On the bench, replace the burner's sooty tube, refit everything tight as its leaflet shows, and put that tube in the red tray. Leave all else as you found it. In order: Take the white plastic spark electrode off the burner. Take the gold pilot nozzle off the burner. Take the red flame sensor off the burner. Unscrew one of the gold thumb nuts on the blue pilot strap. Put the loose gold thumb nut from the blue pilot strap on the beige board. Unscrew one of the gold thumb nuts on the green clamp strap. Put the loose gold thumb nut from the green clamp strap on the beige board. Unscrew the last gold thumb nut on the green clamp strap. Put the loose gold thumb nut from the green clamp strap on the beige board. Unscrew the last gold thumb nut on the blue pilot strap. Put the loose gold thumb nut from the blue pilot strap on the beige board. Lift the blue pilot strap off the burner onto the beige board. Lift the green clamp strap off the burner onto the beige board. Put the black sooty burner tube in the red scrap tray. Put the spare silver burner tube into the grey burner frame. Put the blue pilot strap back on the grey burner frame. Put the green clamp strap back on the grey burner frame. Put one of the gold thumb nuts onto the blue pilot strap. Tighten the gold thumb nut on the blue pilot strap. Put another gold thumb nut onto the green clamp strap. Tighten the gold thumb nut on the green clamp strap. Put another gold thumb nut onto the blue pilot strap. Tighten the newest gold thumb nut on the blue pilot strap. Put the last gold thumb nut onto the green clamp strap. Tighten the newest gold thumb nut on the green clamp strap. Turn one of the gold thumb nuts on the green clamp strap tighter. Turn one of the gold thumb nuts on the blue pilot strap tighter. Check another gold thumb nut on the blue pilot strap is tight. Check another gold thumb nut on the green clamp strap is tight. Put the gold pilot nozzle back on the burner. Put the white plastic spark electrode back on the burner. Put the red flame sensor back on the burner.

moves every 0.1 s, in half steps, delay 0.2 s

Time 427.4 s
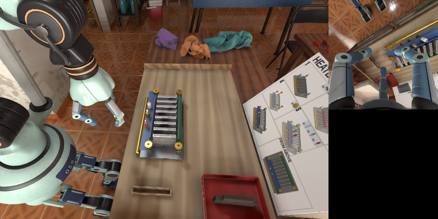C551 R456589318500600500590500544060t500462646i532519647m467519646e372502320

done
